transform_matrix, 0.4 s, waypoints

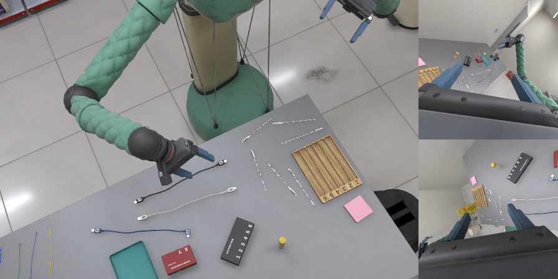R 684 -576 437, 39 50 -77, -16 -79 -59, 83. L 598 13 530, 31 -92 -24, -82 -38 43, 110. Camera 1145 -765 1692, -37 19 -91, 57 82 -6
right matrix: 0.907 -0.161 0.388 0.684 -0.354 -0.790 0.501 -0.576 0.226 -0.592 -0.774 0.437; gripper: 0.083
left matrix: 0.489 -0.817 0.306 0.598 -0.065 -0.384 -0.921 0.013 0.870 0.431 -0.240 0.530; gripper: 0.110

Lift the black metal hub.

right matrix: 0.827 -0.551 0.114 0.758 -0.535 -0.707 0.463 -0.589 -0.174 -0.444 -0.879 0.311
left matrix: 0.488 -0.818 0.306 0.599 -0.064 -0.383 -0.922 0.013 0.870 0.430 -0.239 0.530
